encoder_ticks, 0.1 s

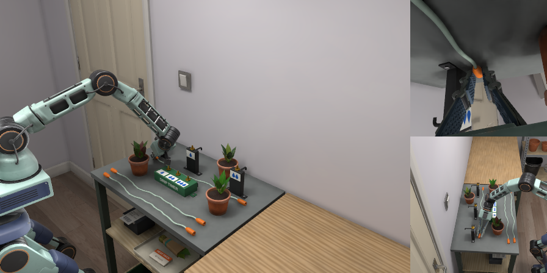R joints 10 63 -10 80 69 63 32, 638 34 25, 20 71 -68, -98 15 -14, 17. Torso joints 341. Camera -211 -1222 827, 62 66 -42, 73 -68 0
2163,2765,1933,2959,2832,2768,2415,17,341

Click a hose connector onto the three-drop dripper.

2172,2749,1927,2963,2821,2778,2417,0,341
